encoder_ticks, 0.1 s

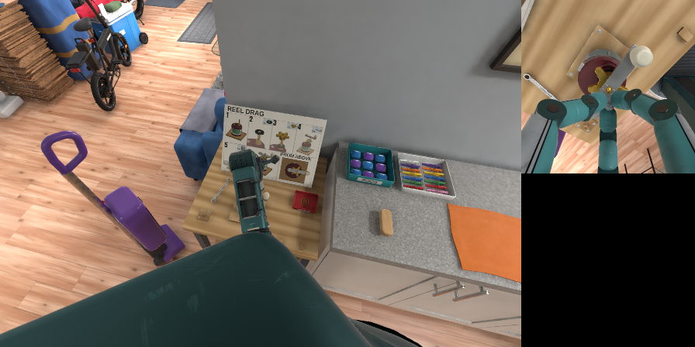R joints -77 27 82 -13 -71 -161, 213 496 182, 0 0 -100, -52 -86 0, 6, tips 0 -10 152, 11 6 153, -10 6 152. Torso joints 813. Base. Head 66 54. Camera 60 67 898, 24 54 -81, 91 -41 0
1166,2360,2979,1905,1236,211,6,0,-10,152,11,6,153,-10,6,152,813,0,0,2048,2797,2662

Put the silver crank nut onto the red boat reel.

1166,2353,2965,1903,1260,218,0,0,-5,150,4,2,149,-4,2,149,813,0,0,2048,2797,2662
